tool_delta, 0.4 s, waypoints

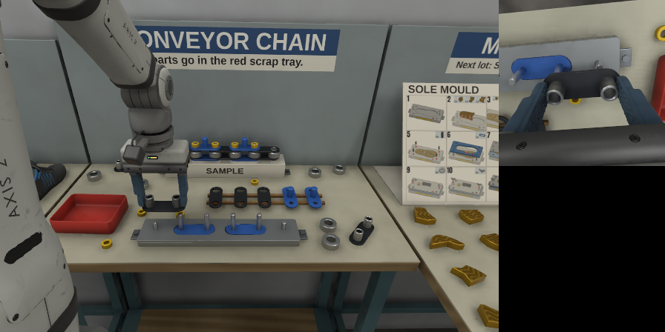R -163 364 495, 0 100 0, -100 0 -2, 71. Camera 457, 1 50 87, 100 -2 0

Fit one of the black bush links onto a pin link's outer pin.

R502497501500500500496
